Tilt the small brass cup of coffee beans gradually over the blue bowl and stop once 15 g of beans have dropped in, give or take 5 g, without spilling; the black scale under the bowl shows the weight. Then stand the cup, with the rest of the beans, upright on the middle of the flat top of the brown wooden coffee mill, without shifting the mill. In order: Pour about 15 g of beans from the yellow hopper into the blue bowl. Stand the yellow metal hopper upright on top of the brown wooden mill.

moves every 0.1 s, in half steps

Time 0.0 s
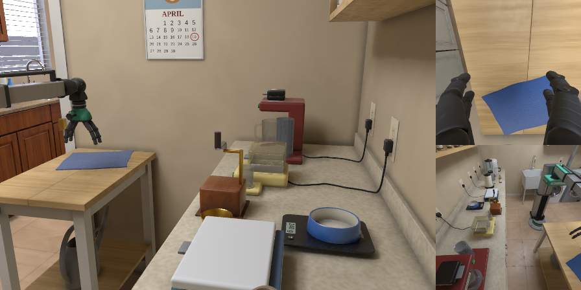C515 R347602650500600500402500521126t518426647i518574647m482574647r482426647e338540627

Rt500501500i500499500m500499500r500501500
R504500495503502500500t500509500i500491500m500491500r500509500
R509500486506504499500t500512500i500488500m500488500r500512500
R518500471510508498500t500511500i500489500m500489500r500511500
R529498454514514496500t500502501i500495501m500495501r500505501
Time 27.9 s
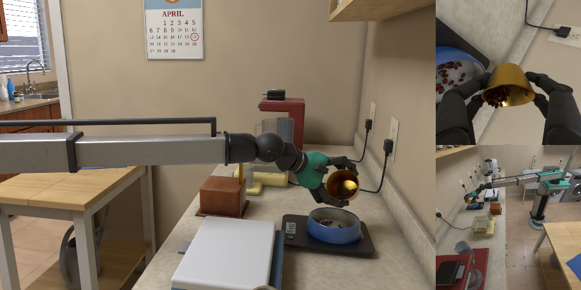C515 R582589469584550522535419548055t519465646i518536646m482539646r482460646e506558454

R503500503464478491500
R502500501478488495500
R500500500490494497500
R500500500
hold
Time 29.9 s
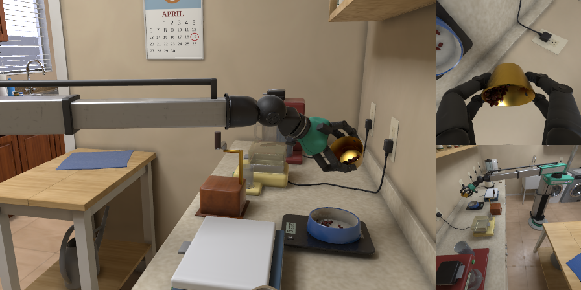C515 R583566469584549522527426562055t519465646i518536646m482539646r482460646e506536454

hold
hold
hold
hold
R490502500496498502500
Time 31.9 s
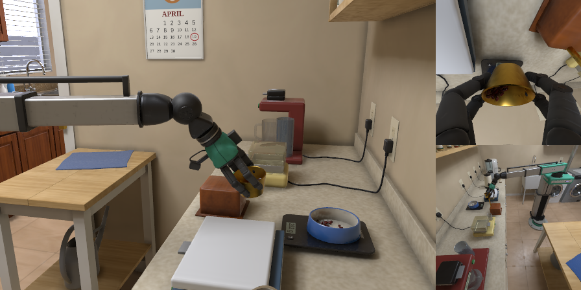C515 R518583463561578514493487599055t519465646i518536646m482539646r482460646e458534452

R403518512480492512500
R407516523483496512500
R416514540486502511500
R429512553490508510500
R448508564494512508500
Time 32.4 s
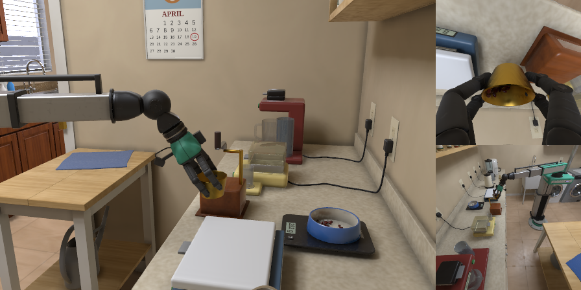C515 R495587472553585503495500600055t519465646i518536646m482539646r482460646e439534464

R466506570498516506500
R484502577499520504500
R498500578499522502500
R514500575500520500500
R525502571500518500500
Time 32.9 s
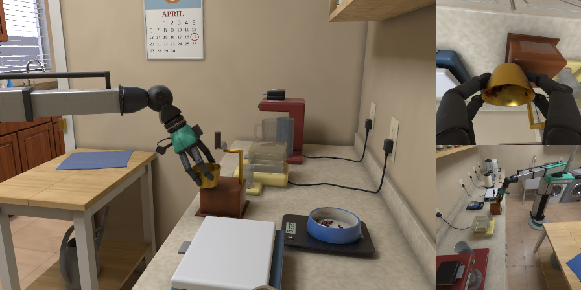C515 R493587492551586492514501599055t519465646i518536646m482539646r482460646e437534488

R534502563500514500500
R534500553500512500500
R531500541502510501500
R526500529502506501500
R519500518500504500500
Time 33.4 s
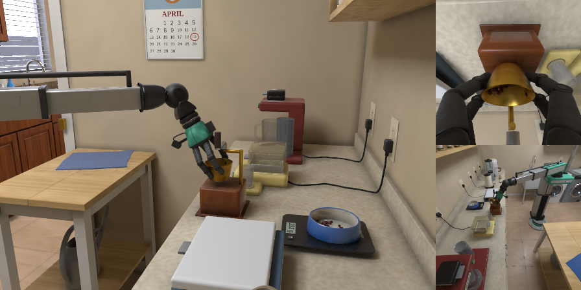C515 R502587504550586488523501597055t519465646i518536646m482539646r482460646e447534503

R510498510
R503498505
hold
hold
hold
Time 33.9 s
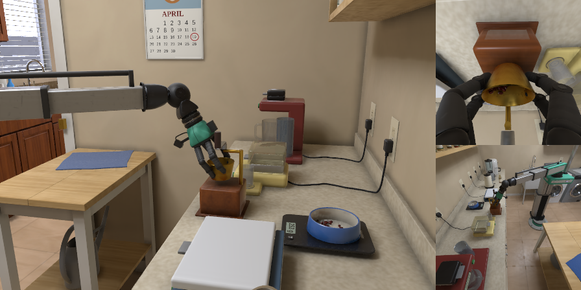C515 R503587505550586487523501597055t519465646i518536646m482539646r482460646e448534505

hold
R500500500
hold
R500504500
R500506500
R499506502
R499506502
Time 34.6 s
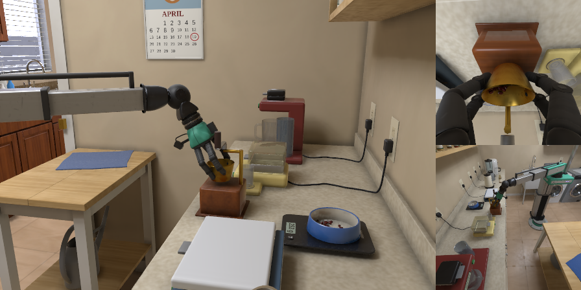C515 R502588505550586487523501597055t519465646i518536646m482539646r482460646e448535505

R500508500
R500510500
R500510500
R500508500
R500506500
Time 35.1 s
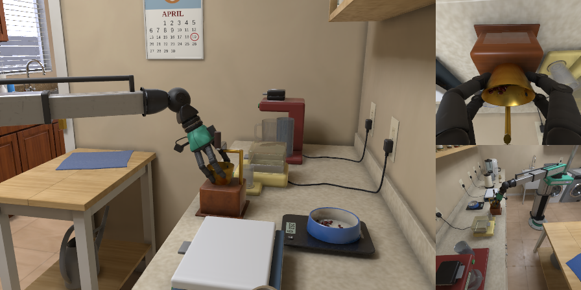C515 R503591505550586487523501597055t519465646i518536646m482539646r482460646e448538505

R500506500
hold
R500498500
hold
hold
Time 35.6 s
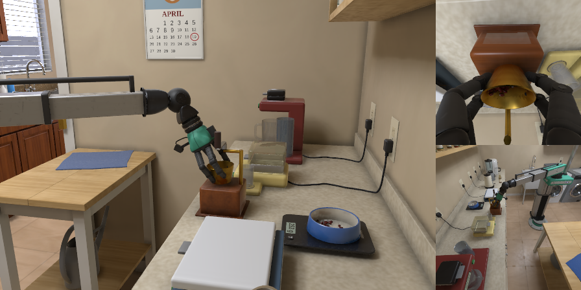C515 R503591505550586487523501597053t519466646i518535646m482538646r482462646e449538505

hold
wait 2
Rt500507499i500489499m500491499r500510499
R497500500t500502500i500497500m500498500r500503500
Rt500499500i500501500m500501500r500499500
R496500502t500498500i500502500m500502500r500498500
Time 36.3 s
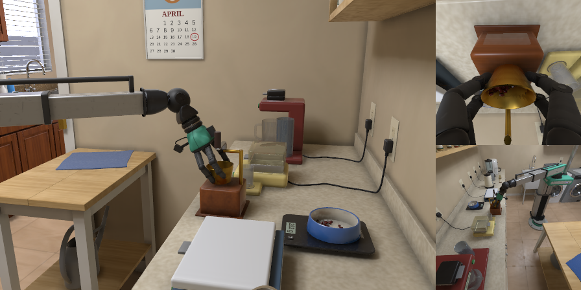C515 R502591505550586487523501597056t519465646i518536646m482539646r482461646e448538505

R496500502t500497500i500503500m500503500r500497500
R493500502t500495500i500504500m500504500r500496500
R487500503t500486500i500513500m500514500r500486500
R478500505t500480500i500520500m500521500r500480500
R462500508t500479500i500521500m500519500r500481500
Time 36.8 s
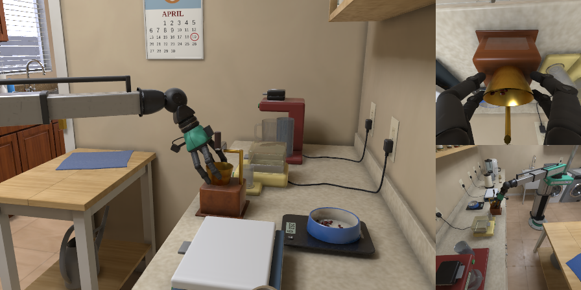C515 R499591506550586488523501597083t519450647i518549647m482553647r482447647e445538505

R446500513m500510500r500490500
R431500516
R424500518m500501500
R422502519
R429502517
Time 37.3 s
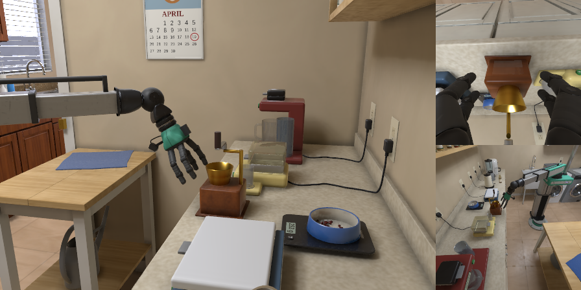C515 R481591511550586487523501597110t519437646i518563647m482563646r482437647e427538509

R446500513
R465500508
R485500503
hold
hold
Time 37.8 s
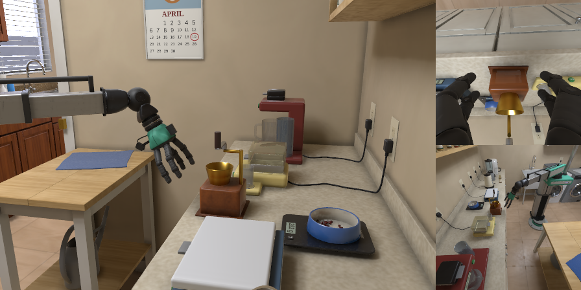C515 R472591513550586487523501597110t519437646i518563647m482563646r482437647e419538510

hold
hold
hold
hold
hold
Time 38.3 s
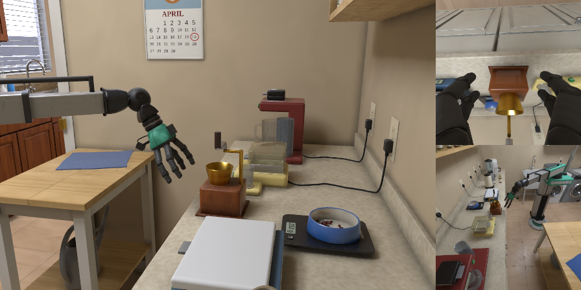C515 R472591513550586487523501597110t519437646i518563647m482563646r482437647e419538510

hold
hold
hold
hold
hold
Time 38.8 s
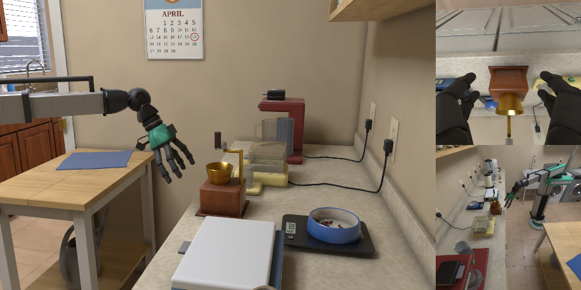C515 R472591513550586487523501597110t519437646i518563647m482563646r482437647e419538510

done
